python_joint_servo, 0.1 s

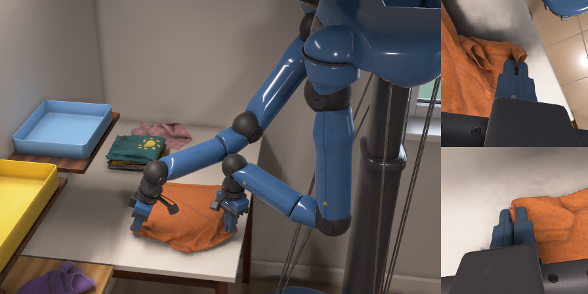R joints -36 36 49 -15 -73 42, 607 94 39, 33 -7 -94, -7 -100 5, 6. L joints -30 -14 119 -1 -103 -102, 319 84 45, 5 0 -100, -74 67 -3, 3. Torso joints 697. Base. Camera 228 1590 1232, 7 -86 -51, -100 -8 0
right.servo_j([-0.624, 0.633, 0.862, -0.270, -1.269, 0.738])
right.gripper.move(0.006)
left.servo_j([-0.521, -0.246, 2.084, -0.023, -1.799, -1.787])
left.gripper.move(0.003)
torso.move(0.697)
base.move(0.000, 0.000, 0.000)

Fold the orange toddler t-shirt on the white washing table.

right.servo_j([-0.620, 0.623, 0.891, -0.266, -1.274, 0.731])
right.gripper.move(0.007)
left.servo_j([-0.533, -0.257, 2.102, -0.030, -1.799, -1.768])
left.gripper.move(0.005)
